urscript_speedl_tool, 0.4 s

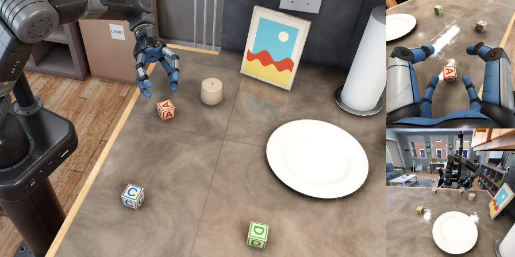R -87 723 824, 30 45 -84, -76 64 7, 87, tips 0 -52 146, 51 0 147, 0 51 147, -51 0 147. Camera 824, 0 74 68, 100 0 0

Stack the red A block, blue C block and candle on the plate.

speedl(in_tool([-0.007, 0.003, -0.002, 0.01, 0.00, -0.04]), a=5)
rq_move(107)
set_thumb([0.000, 0.000, 0.000])
set_index([0.000, 0.000, 0.000])
set_middle([0.000, 0.000, 0.000])
set_ring([0.000, 0.000, 0.000])
